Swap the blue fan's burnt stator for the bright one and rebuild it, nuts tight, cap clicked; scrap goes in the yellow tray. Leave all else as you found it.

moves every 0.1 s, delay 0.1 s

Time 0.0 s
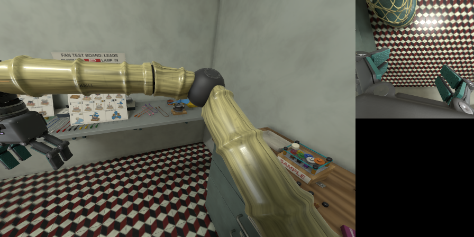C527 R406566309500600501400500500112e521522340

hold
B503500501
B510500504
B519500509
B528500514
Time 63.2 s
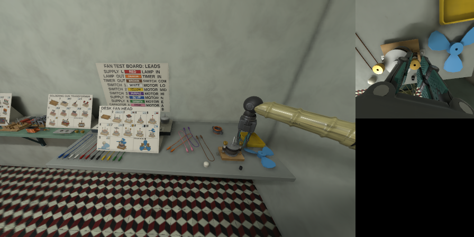C527 R597612392500600501595501469023e667563295

R500499500500448499500
R500499500500447499500e500504501
R500499500500447500500
R501499499500448500500
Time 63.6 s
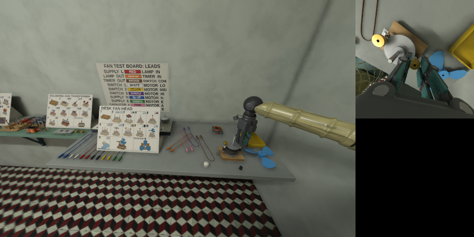C527 R597611392500600501589500545023e667564296

R501499499500448500500
R501499500500448500500e501505500
R500499500500448499500
R500499500500448499500
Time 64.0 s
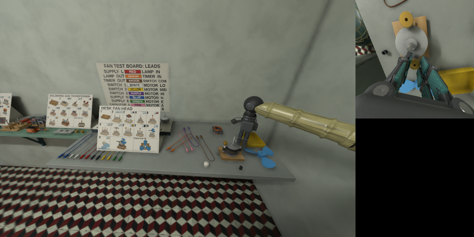C527 R597612392500600501532500595023e668565296

R500499500500448500500
R501499500500448500500e500504501
R501499500500447500500
R500499500501447500500
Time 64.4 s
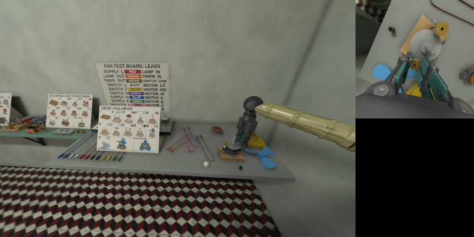C527 R597611392500600500465500594022e668566296

R500499500501448499500
R500499500500448499500e500503501
R500499500500448500500
R500499500500448500500
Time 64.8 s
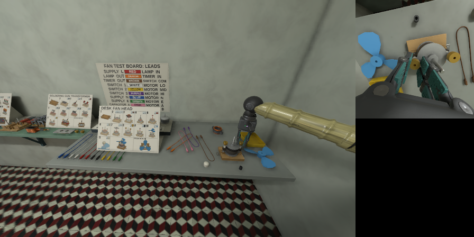C527 R597611392499600501406499533022e668567296

R500498500500448499500
R500498500500447499500e500504501
R500498500500457500500
R500499500500478500500
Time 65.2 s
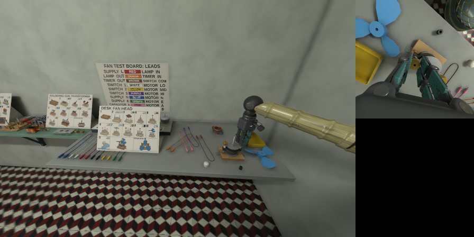C527 R597611392500600501406500467022e668567297

hold
hold
R500492500
R500485499500502500500
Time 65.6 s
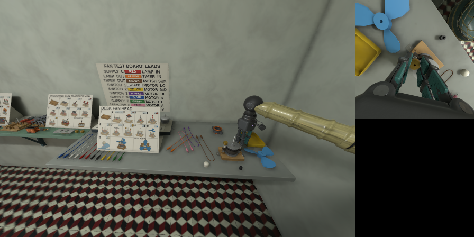C527 R597610392500600500410500457023e668567297

R502484498500512500500
R504489496500525500500
R507493493500538500500
R510497491500547500500e507501488
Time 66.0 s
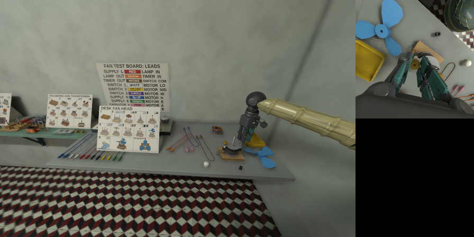C527 R598605391500600501402500481023e668566295

R513501489500552500500e508503486
R516505488500553500500e509505484
R517507486500552500500
R517510486499552500500
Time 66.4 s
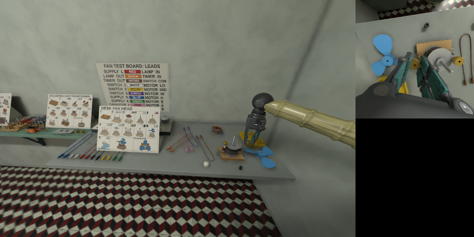C527 R605607385500600501422499562022e672567287

R516513487499553500500
R515516488500553500500
R512518489500553500500e508509484
R508519493500553500500e505508490
